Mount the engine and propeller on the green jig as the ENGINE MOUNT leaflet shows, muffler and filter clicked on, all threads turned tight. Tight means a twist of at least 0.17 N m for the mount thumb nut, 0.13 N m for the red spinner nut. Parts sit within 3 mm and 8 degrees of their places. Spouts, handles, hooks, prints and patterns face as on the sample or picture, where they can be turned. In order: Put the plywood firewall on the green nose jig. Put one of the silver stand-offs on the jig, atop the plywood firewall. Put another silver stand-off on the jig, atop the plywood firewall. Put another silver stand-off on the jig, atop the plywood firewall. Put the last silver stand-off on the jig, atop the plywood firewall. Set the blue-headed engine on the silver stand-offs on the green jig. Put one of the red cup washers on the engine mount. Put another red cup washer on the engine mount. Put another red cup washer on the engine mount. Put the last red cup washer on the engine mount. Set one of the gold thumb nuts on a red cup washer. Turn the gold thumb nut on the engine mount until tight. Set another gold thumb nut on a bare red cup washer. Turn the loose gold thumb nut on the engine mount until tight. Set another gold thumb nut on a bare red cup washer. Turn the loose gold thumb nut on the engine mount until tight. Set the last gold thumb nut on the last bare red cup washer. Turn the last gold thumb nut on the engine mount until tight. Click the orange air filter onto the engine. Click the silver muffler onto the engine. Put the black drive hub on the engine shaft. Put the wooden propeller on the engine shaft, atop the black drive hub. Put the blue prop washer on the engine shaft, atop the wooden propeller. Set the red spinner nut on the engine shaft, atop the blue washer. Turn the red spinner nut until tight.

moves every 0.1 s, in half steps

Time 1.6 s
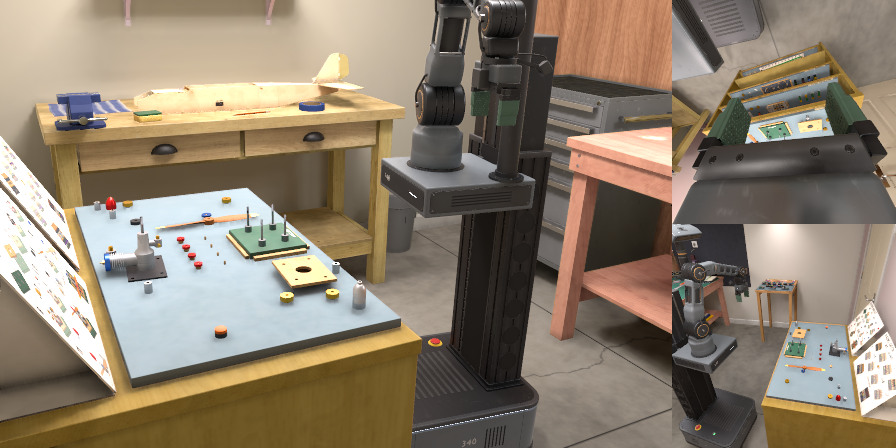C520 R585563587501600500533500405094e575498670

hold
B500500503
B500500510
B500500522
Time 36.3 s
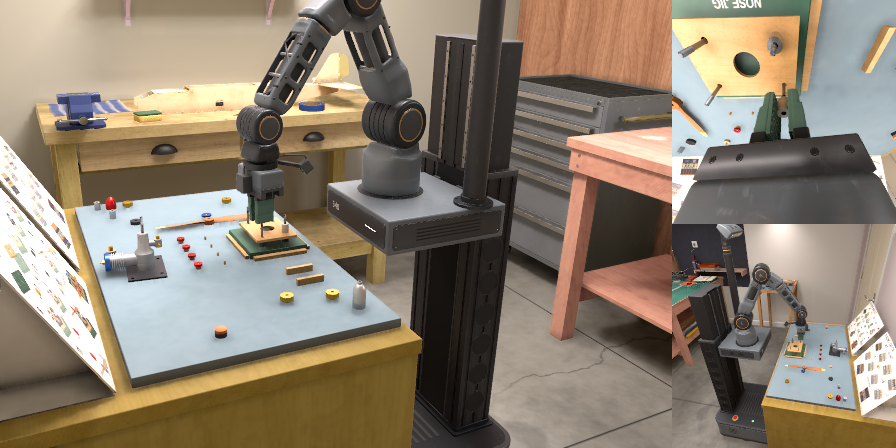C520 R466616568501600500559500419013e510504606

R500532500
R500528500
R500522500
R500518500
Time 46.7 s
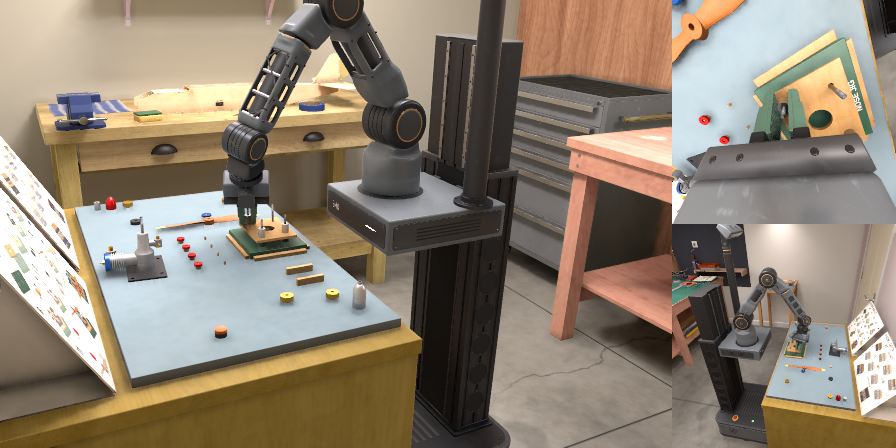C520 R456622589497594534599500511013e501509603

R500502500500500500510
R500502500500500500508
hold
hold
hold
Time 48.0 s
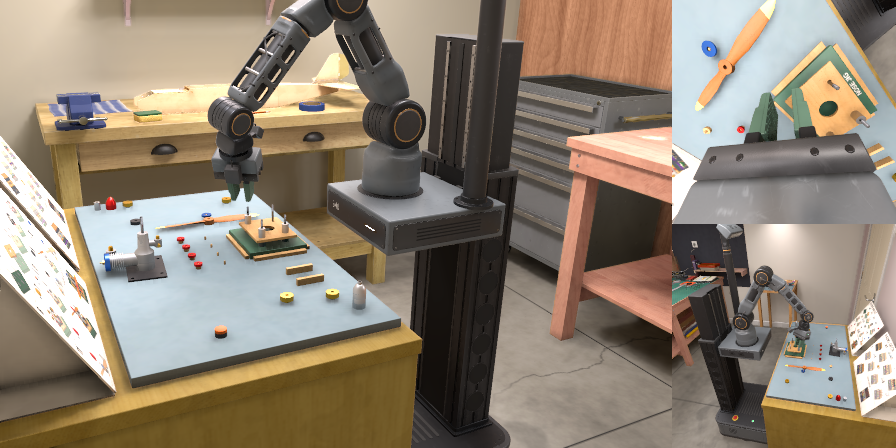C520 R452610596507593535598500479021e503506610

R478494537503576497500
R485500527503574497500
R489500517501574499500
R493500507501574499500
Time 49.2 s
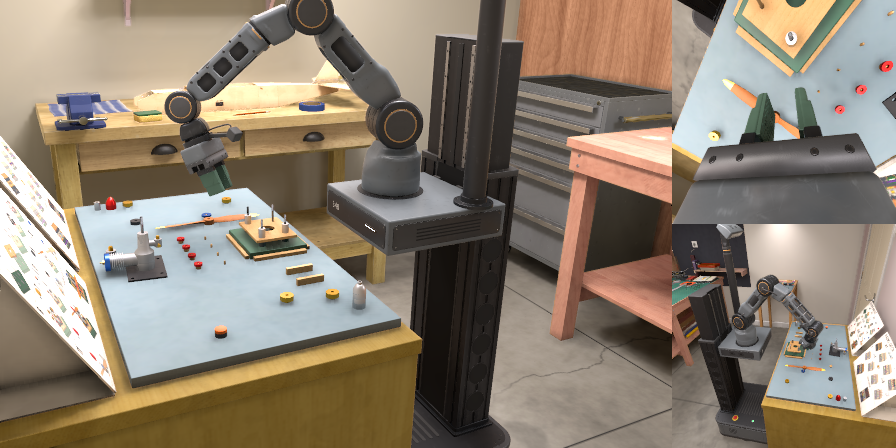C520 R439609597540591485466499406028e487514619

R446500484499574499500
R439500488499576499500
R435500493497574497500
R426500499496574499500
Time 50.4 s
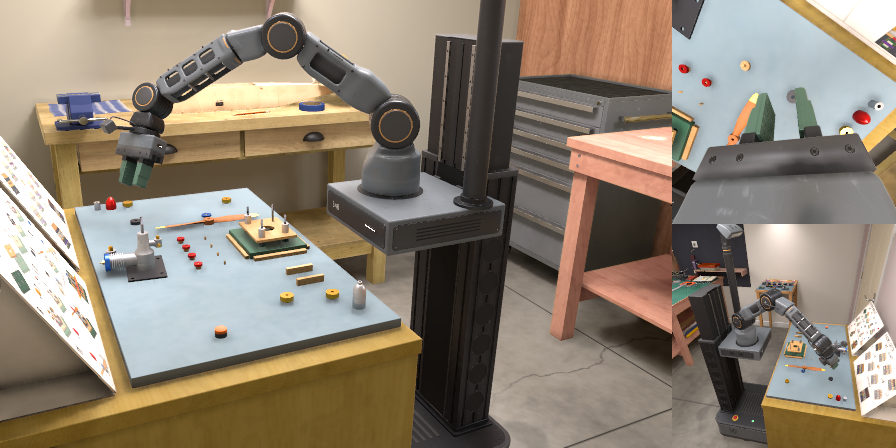C520 R386609606480587456410501544028e473528629

R406500565500560503500
R408506567500556503500
R414514570500554503500
R422530567500548503500
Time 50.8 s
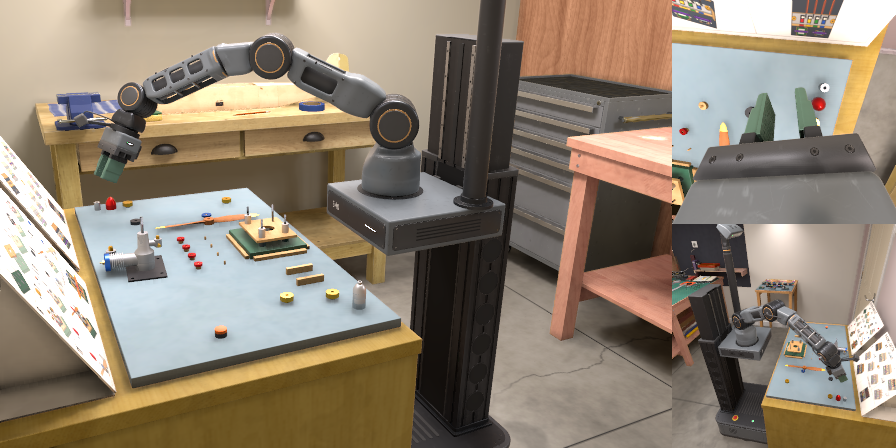C520 R366610620462587468437502577028e466541633

R436546555500536503500
R457550539501524501500
R478540520501514501500
R493524507503506503500
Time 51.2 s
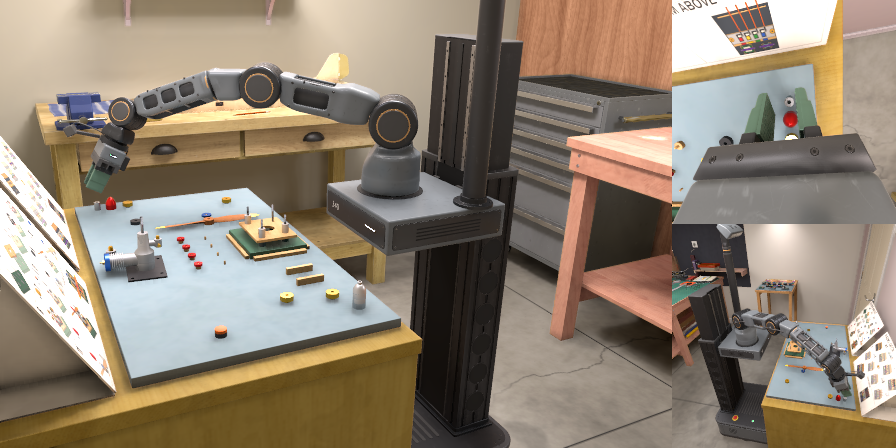C520 R356620629456587476454502589028e461556635

R500510503501502501500
hold
R500500500
hold
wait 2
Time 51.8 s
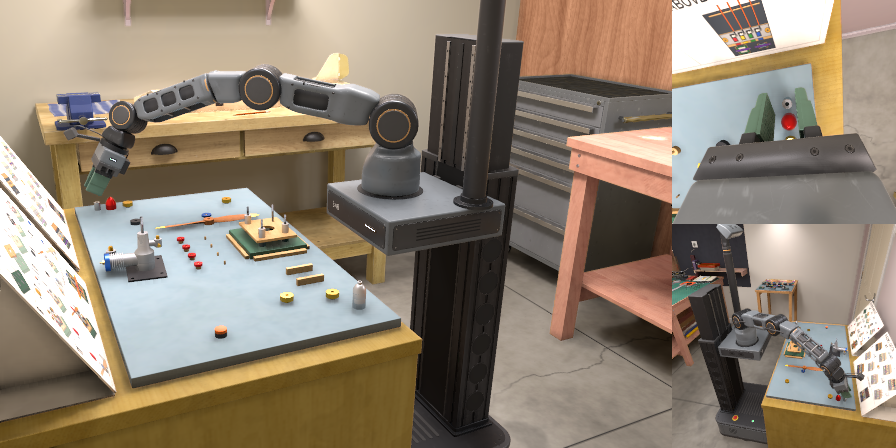C520 R356621629456586477455501589028e460557635

R500510500
R500522500
R500534500
R500538500
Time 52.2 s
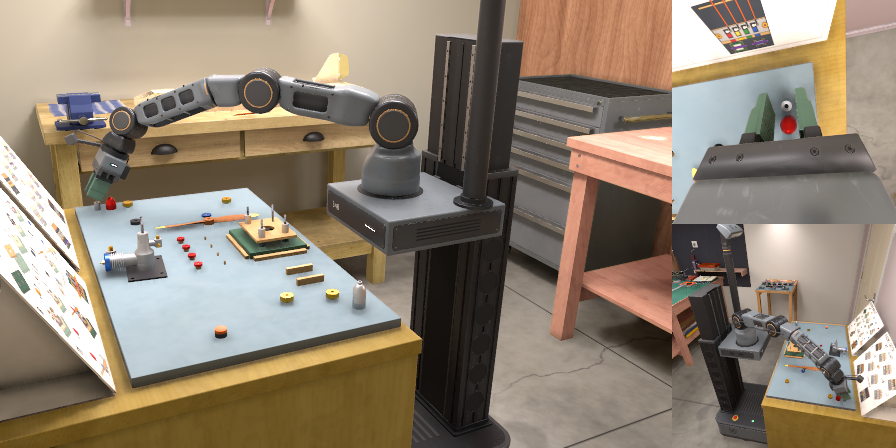C520 R356625629456586477455501589028e460559635

R500532500
R500520500
hold
R500502500
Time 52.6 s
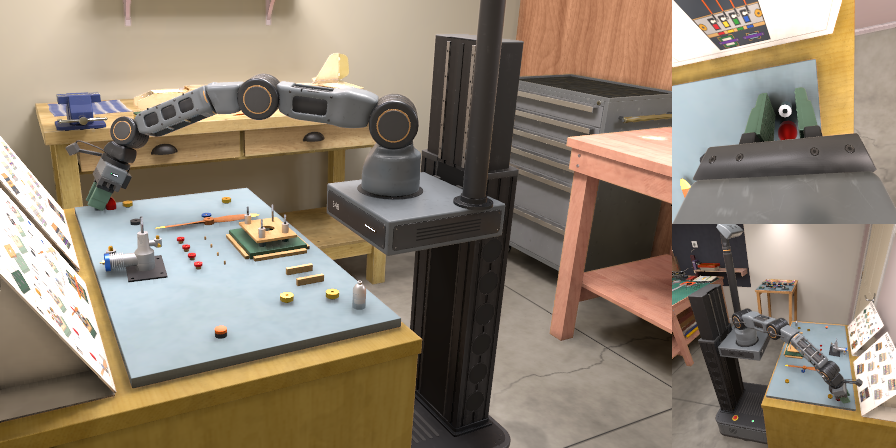C520 R356630629455586477455501589028e459562635

R500500500500500500472
hold
hold
hold
hold
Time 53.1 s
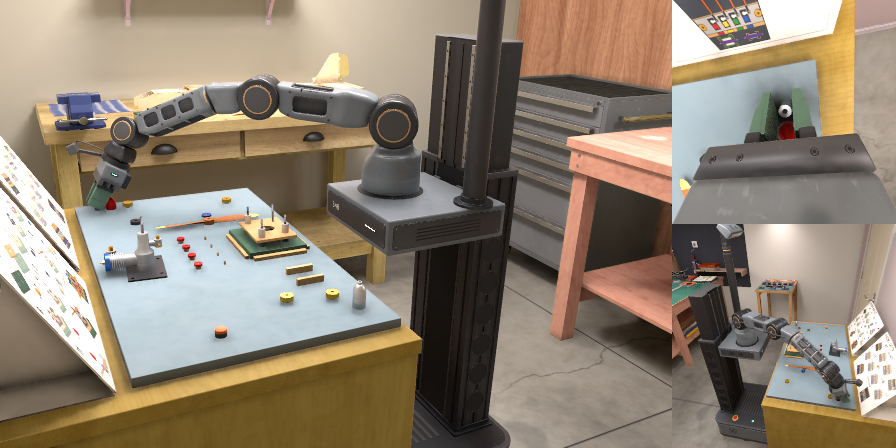C520 R356630629455586476455501589017e459562635

hold
hold
hold
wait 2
R500488500
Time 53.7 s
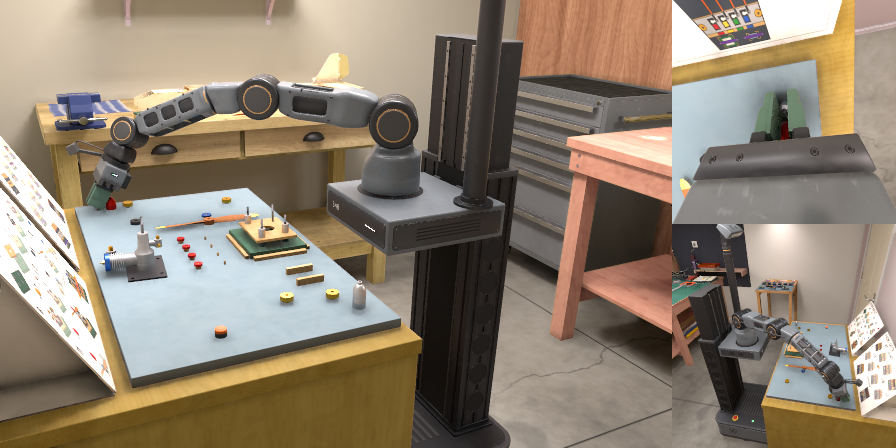C520 R356630629456586476455501589012e459562635

R501470499500498500500
R504444496500494500500
R514424491500490500500
R538422481500480500500
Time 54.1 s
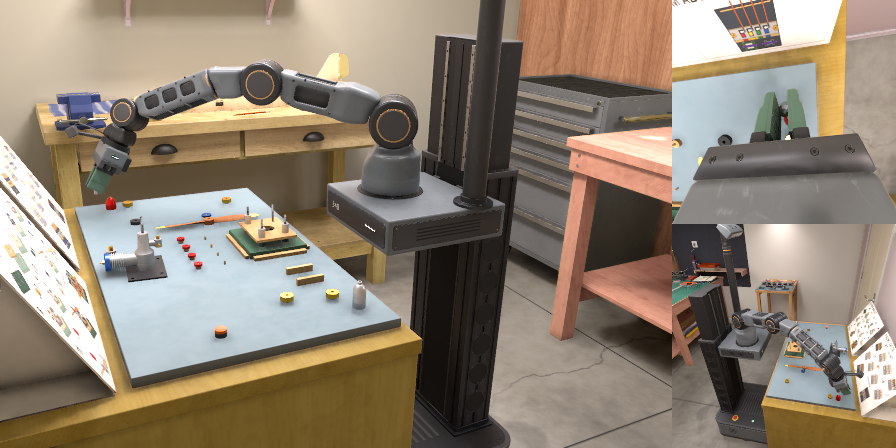C520 R358617627457586474450501586012e461554635

R563430469500470500500
R584454459500464500500
R595478453501458499500
R602494451500450497500
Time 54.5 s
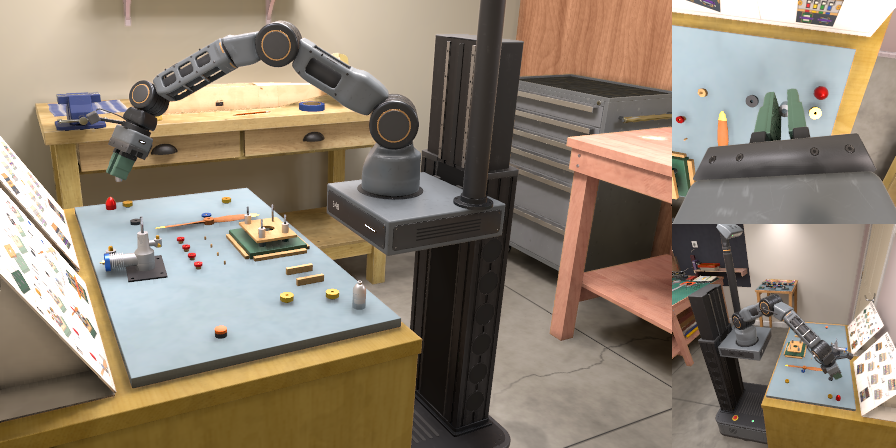C520 R377608619465586463427500568012e470532633

R605498451499446499500
R605500454499440499500
R607500456500436497500
R607500458500434497500
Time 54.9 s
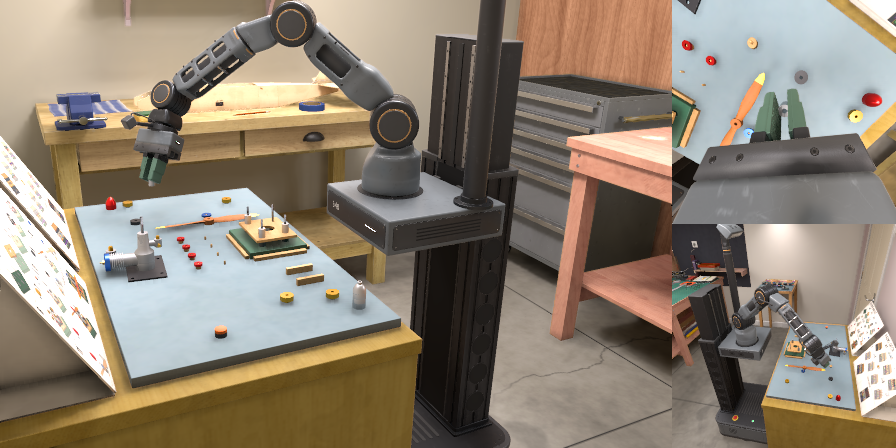C520 R400608610485586452405500530012e479521632

R610500461500432500500
R611500465500434500500
R611500471500436497500
R610500472500440497500
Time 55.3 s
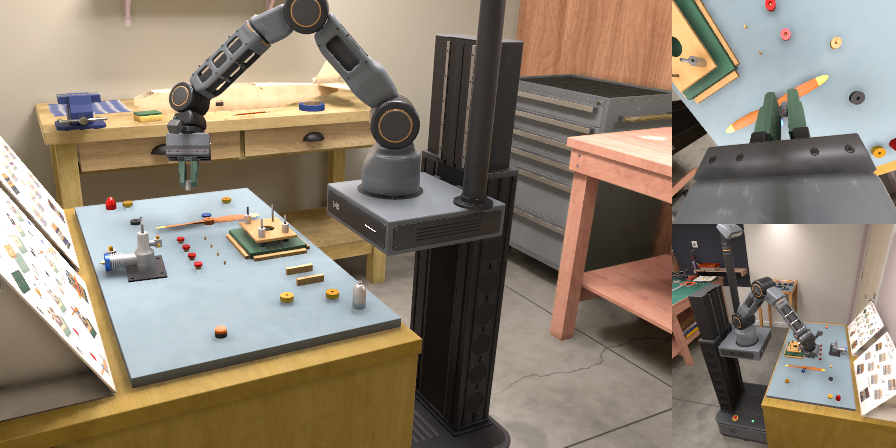C520 R423608603508586450401499483012e486514629

R611500474499446499500
R610498475500454500500
R608498474501460499500
R608500471501466499500
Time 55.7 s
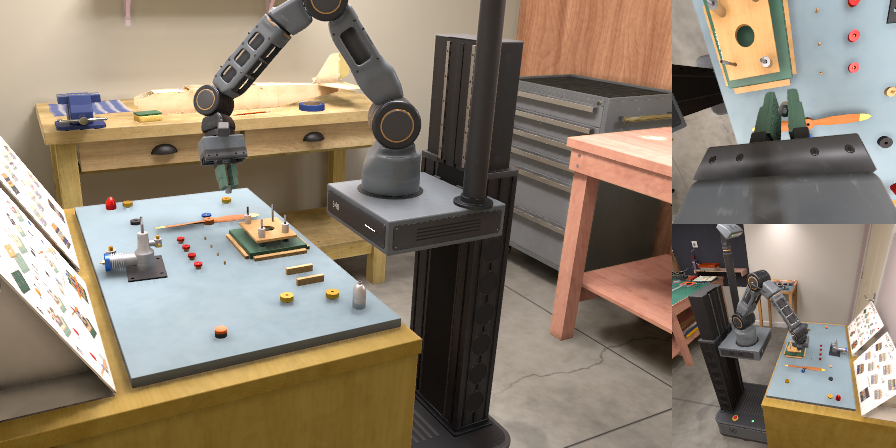C520 R447607598524586455412499452012e496507626

R606500471499474499500
R597500474499482499500
R583504477500486500500
R559508482501490499500
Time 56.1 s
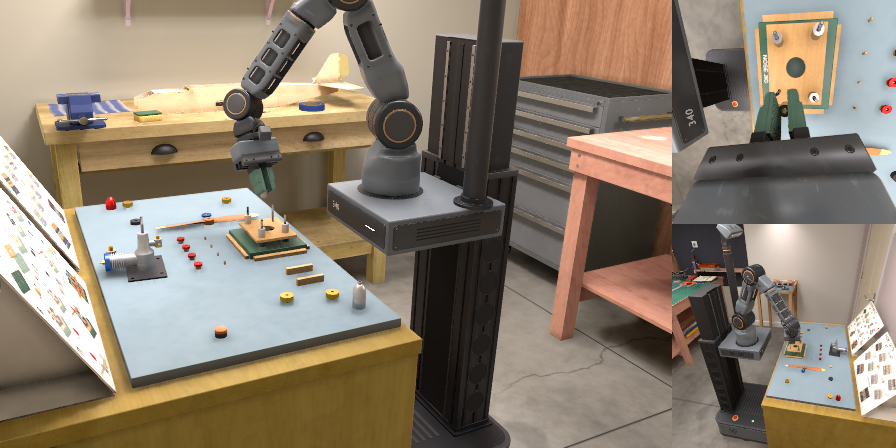C520 R467608593529586459419499441012e507501624

R534510488
R513508496
hold
hold
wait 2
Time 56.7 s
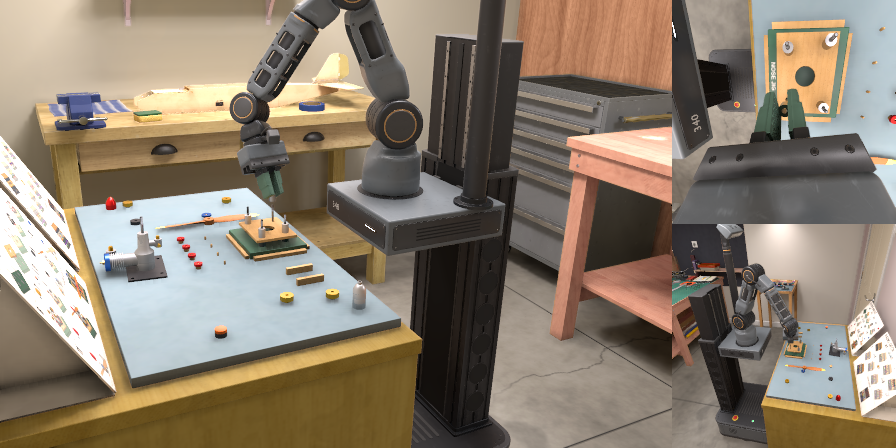C520 R470609592530586459420500440012e508501623

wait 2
R500504500
R501508501
R501510501
R500510500
